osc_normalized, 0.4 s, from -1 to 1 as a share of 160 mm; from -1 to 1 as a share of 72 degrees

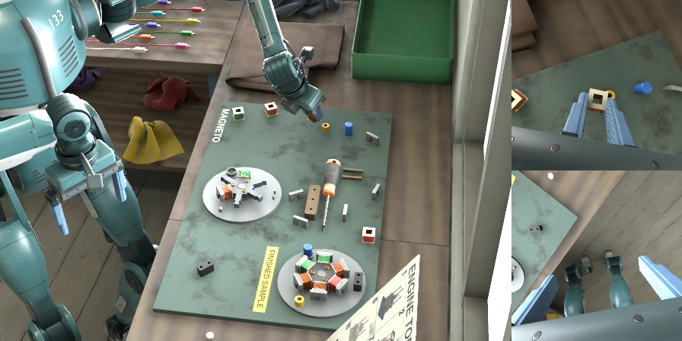R 408 -84 256, 0 0 -100, 0 -100 0, 110. L 304 552 65, -5 49 -87, 100 9 0, 24. Base. Camera 1441 -525 1301, -58 46 -67, 65 76 -5

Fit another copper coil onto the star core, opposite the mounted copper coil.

[0.000, 0.000, 0.000, 0.000, 0.000, 0.000, -1.00, 0.237, -0.441, 0.030, -0.388, 0.007, -0.130, 1.00, 0.000, 0.000, 0.000]
